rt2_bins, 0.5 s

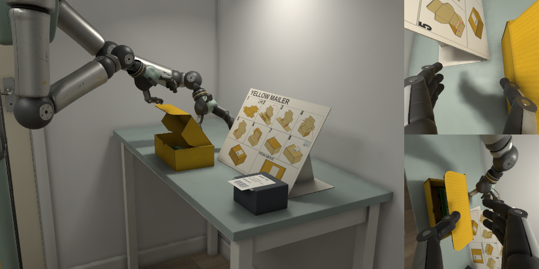R 480 16 262, 70 37 -61, 66 -1 75, 42, tips 0 -31 145, 23 29 147, 0 29 147, -23 29 146. L 698 46 95, 23 -56 -80, -96 2 -29, 110, tips 0 65 145, 23 -62 147, 0 -62 147, -23 -63 147. Base. Camera 54 -1443 526, 35 90 -27, 93 -36 0

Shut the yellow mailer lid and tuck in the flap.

0 162 127 130 127 136 128 170 128 128 128 128 128 128 128 128 128 128 128 128 128 128 128 128 128 128 33 128 128 128 128 128 128 128 128 128 128 128 128 128 128 128
